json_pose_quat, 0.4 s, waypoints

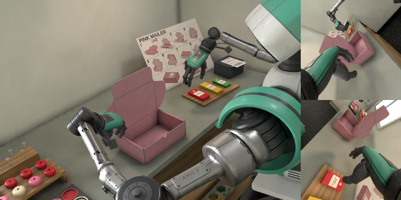R 521 -349 129, 18 -4 -98, 25 97 1, 73, tips 15 3 124, 24 90 126, 6 91 125, -10 41 66, -21 39 60. L 518 207 167, 35 -20 -92, 11 98 -17, 36, tips 15 -21 124, 24 -72 125, 6 -73 125, -10 -40 66, -21 -39 59. Base. Camera -145 805 808, 55 -67 -50, -81 -59 -9
{"right": {"position": [0.521, -0.349, 0.129], "rotation": [0.094, 0.128, 0.987, -0.008], "gripper": 0.073, "thumb": [0.015, 0.003, 0.124], "index": [0.024, 0.090, 0.126], "middle": [0.006, 0.091, 0.125], "ring": [-0.010, 0.041, 0.066], "little": [-0.021, 0.039, 0.060]}, "left": {"position": [0.518, 0.207, 0.167], "rotation": [0.181, 0.039, 0.978, -0.095], "gripper": 0.036, "thumb": [0.015, -0.021, 0.124], "index": [0.024, -0.072, 0.125], "middle": [0.006, -0.073, 0.125], "ring": [-0.010, -0.040, 0.066], "little": [-0.021, -0.039, 0.059]}, "base": [0.000, 0.000, 0.000]}

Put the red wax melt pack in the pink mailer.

{"right": {"position": [0.526, -0.403, 0.064], "rotation": [0.099, 0.135, 0.986, -0.011], "thumb": [0.015, 0.002, 0.124], "index": [0.024, 0.091, 0.126]}, "left": {"position": [0.518, 0.206, 0.167], "thumb": [0.015, -0.022, 0.124]}}
